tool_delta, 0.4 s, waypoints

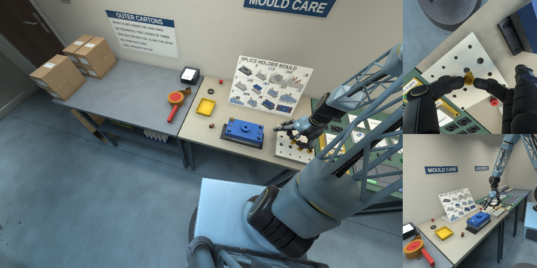R 493 723 396, 0 100 1, -54 -1 84, 17, tips 0 -23 158, 30 105 172, 0 17 159, -30 105 171. Base. Camera 788, 0 86 52, 100 0 0

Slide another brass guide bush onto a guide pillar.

R560560457500500500485t500514492i500495503m500479487r500490505 B500500500
